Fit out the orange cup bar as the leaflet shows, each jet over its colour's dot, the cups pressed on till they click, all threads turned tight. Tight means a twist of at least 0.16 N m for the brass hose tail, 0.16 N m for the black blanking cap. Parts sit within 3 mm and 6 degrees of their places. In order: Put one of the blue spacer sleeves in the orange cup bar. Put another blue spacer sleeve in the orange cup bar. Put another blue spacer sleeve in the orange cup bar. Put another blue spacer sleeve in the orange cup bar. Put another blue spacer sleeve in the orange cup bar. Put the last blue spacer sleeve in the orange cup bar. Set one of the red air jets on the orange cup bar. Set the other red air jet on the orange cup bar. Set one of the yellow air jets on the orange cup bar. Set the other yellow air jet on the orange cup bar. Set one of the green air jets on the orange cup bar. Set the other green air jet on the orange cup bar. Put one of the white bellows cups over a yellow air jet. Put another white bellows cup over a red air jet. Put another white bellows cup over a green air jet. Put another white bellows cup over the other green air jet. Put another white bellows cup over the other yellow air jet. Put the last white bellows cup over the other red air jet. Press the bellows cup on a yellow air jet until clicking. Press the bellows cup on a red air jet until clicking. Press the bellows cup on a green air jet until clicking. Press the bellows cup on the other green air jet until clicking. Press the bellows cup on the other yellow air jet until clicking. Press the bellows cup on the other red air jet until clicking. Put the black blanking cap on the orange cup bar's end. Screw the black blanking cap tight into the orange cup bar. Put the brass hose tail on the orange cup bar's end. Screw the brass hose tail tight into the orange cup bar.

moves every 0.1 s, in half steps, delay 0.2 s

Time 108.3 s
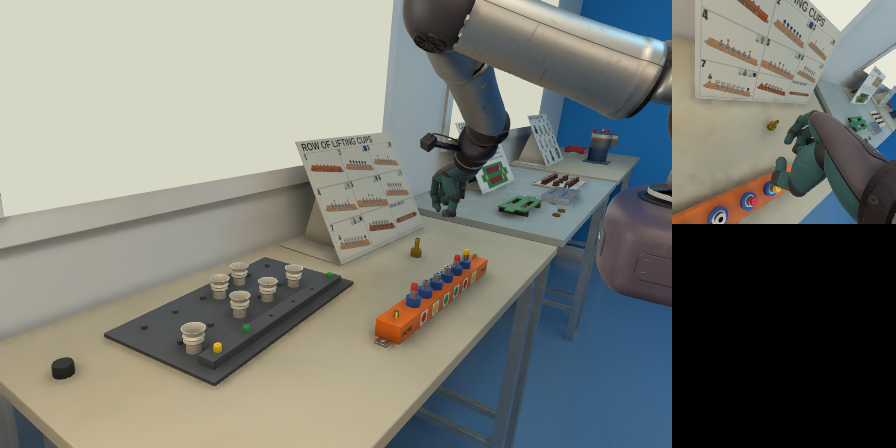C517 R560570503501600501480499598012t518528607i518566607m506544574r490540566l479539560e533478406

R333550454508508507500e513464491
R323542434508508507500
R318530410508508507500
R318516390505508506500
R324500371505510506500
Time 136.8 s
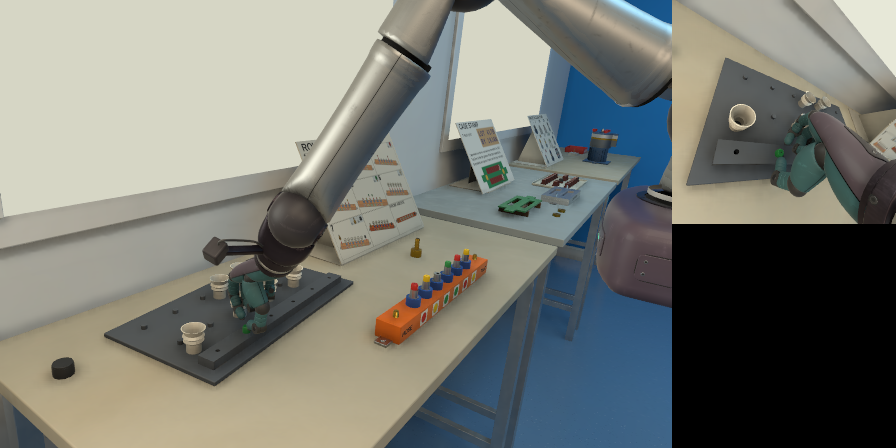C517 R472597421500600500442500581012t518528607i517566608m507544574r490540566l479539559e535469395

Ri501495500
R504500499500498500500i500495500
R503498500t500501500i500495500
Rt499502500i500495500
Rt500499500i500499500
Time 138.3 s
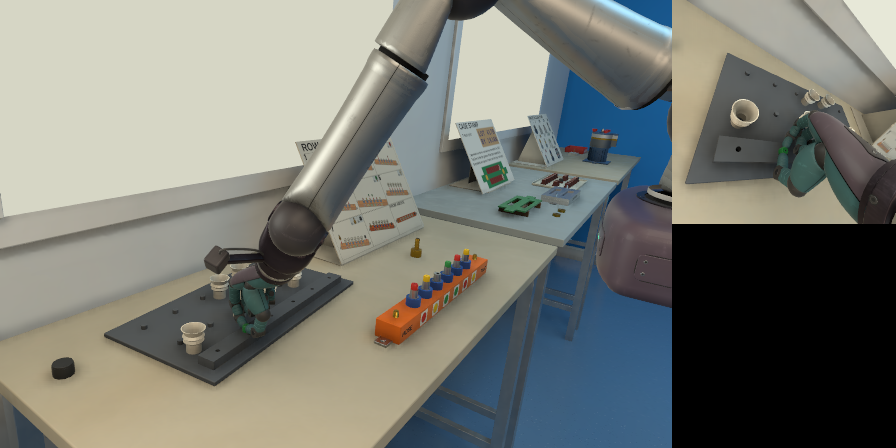C517 R472599421500600500441500581002t518534606i519557608m507544568r491540560l479540554e535471395

R588452550e535438487
R610464563m500501499r500501499e533444484
R624476568e531452502
R629482572e531454546
R632486572
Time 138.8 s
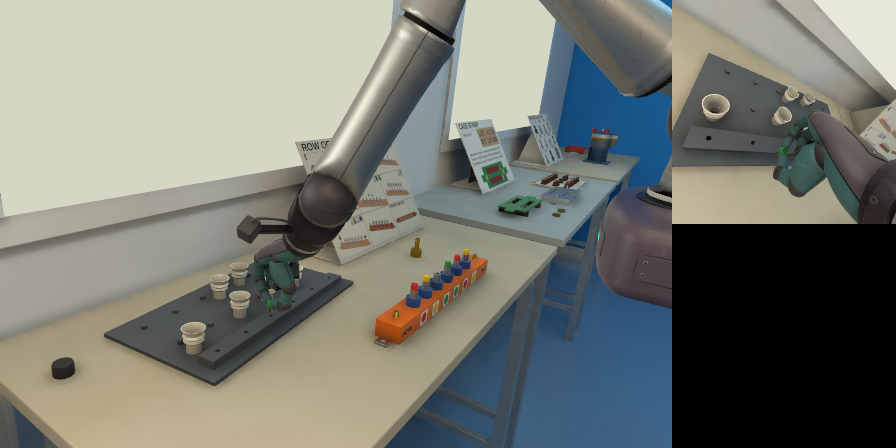C517 R484590428500600500441500581002t518534606i519557608m507544565r490541558l478541553e541460394

R631486571
R629486569
R628484567500498500500
R627484569
R628484570
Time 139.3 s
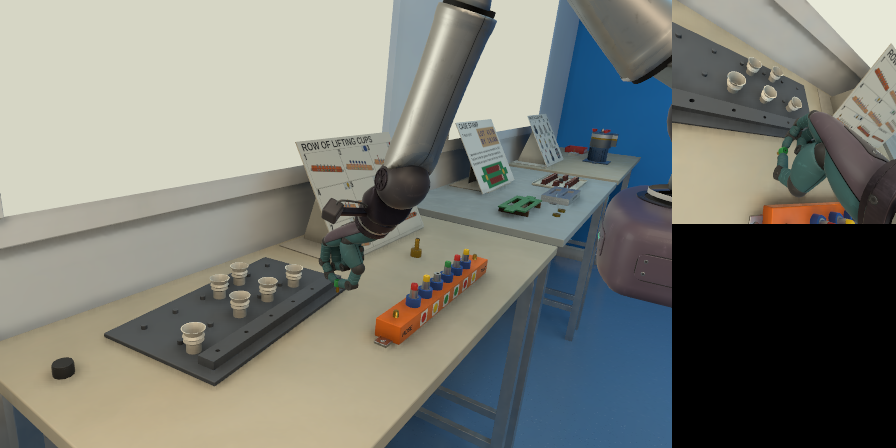C517 R510587443500600500442500581002t518534606i519557608m507545564r490542558l478541553e549450410

R628484570498498501500
R628484570
R627486569
R620488566
R600496553
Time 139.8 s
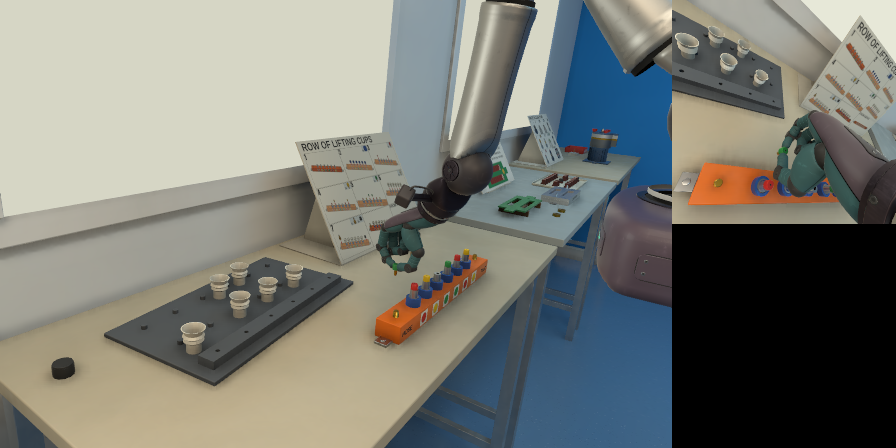C517 R537583457500600500441500581002t518534606i519557608m507545564r490542558l479541553e565445431

R570508535
R539514519
R518512507
hold
hold
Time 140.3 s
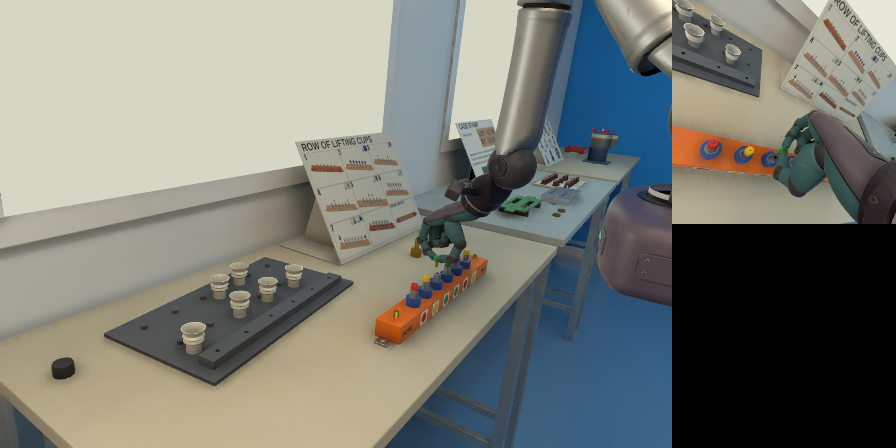C517 R555583468499600500440500580002t518534606i519557608m507545564r490542558l479541553e579444445

hold
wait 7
R499500498
R499504498
R499508498
R500510497
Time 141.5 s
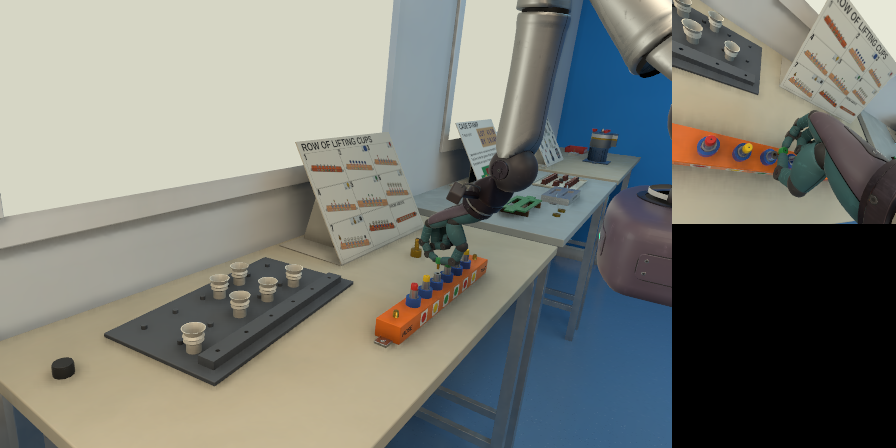C517 R556584468500600500441500580002t518534606i519557608m507545564r490542558l479541553e579445445

R502510499
R502508499
R502506499
R502504499
R502504499
